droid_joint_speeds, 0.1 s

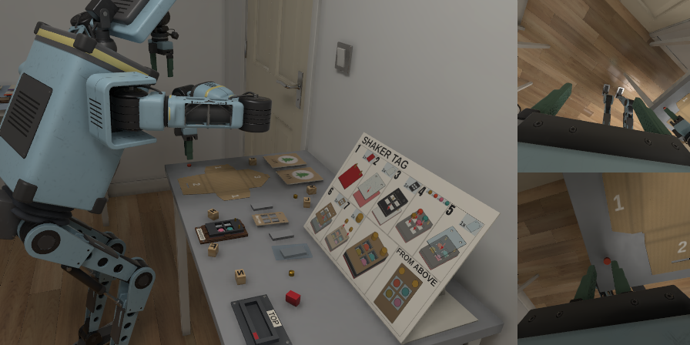R joints 116 36 -94 135 83 -88 124, 339 -116 44, 1 0 -100, -41 -91 -1, 28. L joints 152 49 -99 106 -66 98 -122, 467 243 256, 0 0 -100, 0 -100 0, 110. Torso joints 357. Base. Camera -419 -1244 622, 63 64 -43, 72 -69 4

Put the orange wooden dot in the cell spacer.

[-0.11, 0.02, -0.09, 0.03, -0.18, 0.04, 0.02, 0.75, 0.00, 0.00, 0.00, 0.00, 0.00, 0.00, 0.00, 0.00, 0.000, 0.000, 0.000, 0.00]
